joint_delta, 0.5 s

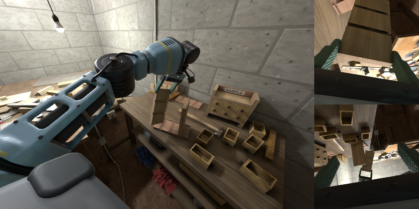R joints 102 75 -54 91 130 -92 -62, 471 -378 1097, 6 73 -68, -100 9 0, 110. L joints 134 12 -106 40 91 -115 86, 631 270 1076, -18 42 -89, -87 35 34, 93. Torso joints 406. Base. Head 31 35. Camera 190 45 1329, 71 42 -57, 51 -86 0

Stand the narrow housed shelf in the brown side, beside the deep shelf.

R499500500501500501500500 L550527421611573565762490 B500500500 E500500
